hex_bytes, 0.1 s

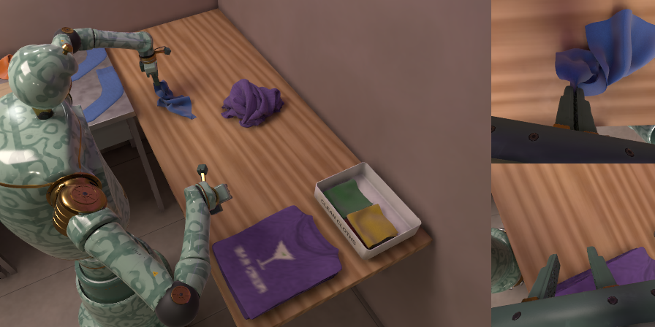R -116 1010 707, 15 82 56, 91 -33 25, 40. L -428 1090 1397, 6 100 2, 20 1 -98, 2. Base. Camera 1984, -3 77 64, 100 3 0

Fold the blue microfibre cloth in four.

81781880B81D8107FFA3884285075E7F0823891FF9800800800
